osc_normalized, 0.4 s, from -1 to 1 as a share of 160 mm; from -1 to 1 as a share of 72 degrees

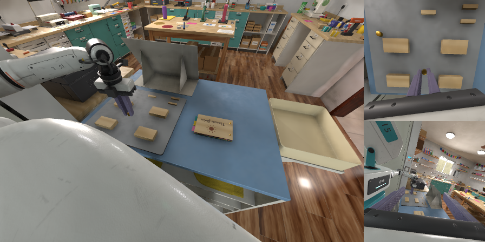R 425 -227 450, 2 100 -7, 99 0 16, 128. L 325 466 68, 0 1 -100, 44 -90 -1, 17. Base. Head 34 50. Camera 134 43 471, 54 36 -76, 55 -83 0

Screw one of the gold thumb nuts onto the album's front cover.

[0.000, 0.000, 0.000, 0.000, 0.000, 0.000, -1.00, 0.224, -0.564, 0.062, 0.001, 0.002, 0.200, 0.86, 0.000, 0.000, 0.000, 0.000, 0.000]
